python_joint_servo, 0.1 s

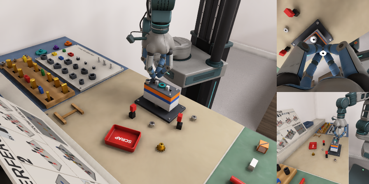R joints -4 -57 -6 115 1 72 -146, 364 269 126, 0 0 -100, -89 -46 0, 13, tips 0 -16 157, 16 0 157, 0 17 158, -16 0 157. Torso joints 518. Base. Camera 740 841 537, -38 -71 -60, -89 45 3
arm.servo_j([-0.078, -1.001, -0.106, 1.999, 0.012, 1.249, -2.550])
arm.gripper.move(0.013)
arm.move_thumb(0.000, -0.016, 0.157)
arm.move_index(0.016, 0.000, 0.157)
arm.move_middle(0.000, 0.017, 0.158)
arm.move_ring(-0.016, 0.000, 0.157)
torso.move(0.518)
base.move(0.000, 0.000, 0.000)

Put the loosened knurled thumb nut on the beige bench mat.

arm.servo_j([-0.080, -0.995, -0.114, 1.992, 0.012, 1.265, -2.520])
arm.gripper.move(0.000)
arm.move_thumb(0.000, -0.011, 0.155)
arm.move_index(0.010, 0.000, 0.154)
arm.move_middle(0.000, 0.009, 0.155)
arm.move_ring(-0.011, 0.000, 0.155)
